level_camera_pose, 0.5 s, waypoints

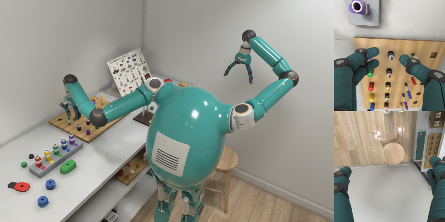R 471 663 1430, 0 100 0, -85 0 52, 126, tips 0 -75 146, 12 74 147, -12 74 147. L -458 955 1333, -6 100 4, -87 -7 48, 34, tips 0 26 145, 12 -25 147, -12 -25 147. Base. Camera 1896, 5 55 84, 100 -9 0
R618666607500600500415500552126t500500500i500500500m500500500 L385739583494600504413493548034t500500500i500500500m500500500 B500500500

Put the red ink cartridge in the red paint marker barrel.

L380746625489599507415487550034t500499500
